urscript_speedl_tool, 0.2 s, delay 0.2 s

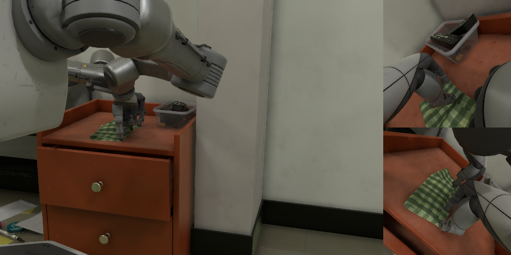R -208 373 1347, -3 100 0, 7 0 100, 17, tips 15 27 134, 16 74 136, 7 47 80, -11 43 72. L -187 373 1478, 2 100 -2, -66 0 -75, 17, tips 15 -27 134, 16 -73 135, 7 -47 80, -10 -44 71. Camera 789, 0 25 97, 100 -2 0

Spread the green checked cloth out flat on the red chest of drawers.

speedl(in_tool([0.001, 0.006, 0.005, -0.02, 0.00, 0.00]), a=5) # right
rq_move(230) # right
set_thumb([0.004, 0.028, -0.003]) # right
set_index([0.000, -0.020, 0.000]) # right
set_middle([0.000, 0.000, 0.000]) # right
set_ring([0.000, 0.000, 0.000]) # right
speedl(in_tool([0.001, 0.004, -0.002, 0.06, 0.00, 0.00]), a=5) # left
rq_move(230) # left
set_thumb([0.007, -0.024, 0.001]) # left
set_index([0.001, 0.032, -0.003]) # left
set_middle([0.000, 0.000, 0.000]) # left
set_ring([0.000, 0.000, 0.000]) # left
